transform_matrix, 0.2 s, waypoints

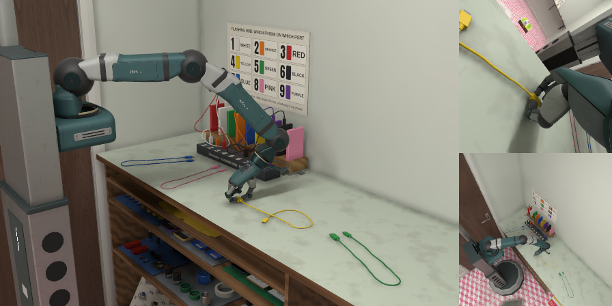R 479 -229 2, 1 25 -97, -98 19 3, 4, tips 18 33 106, 18 61 108, 6 44 67. Base. Camera -550 -1573 732, 56 76 -32, 80 -60 -1
matrix: -0.190 -0.982 0.015 0.479 -0.949 0.188 0.253 -0.229 -0.251 0.034 -0.967 0.002; gripper: 0.004; thumb: 0.018 0.033 0.106; index: 0.018 0.061 0.108; middle: 0.006 0.044 0.067
base: 0.000 0.000 0.000

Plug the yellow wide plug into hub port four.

matrix: -0.190 -0.982 0.014 0.480 -0.949 0.188 0.252 -0.230 -0.250 0.034 -0.968 0.018; gripper: 0.001; thumb: 0.017 0.035 0.105; index: 0.018 0.057 0.106
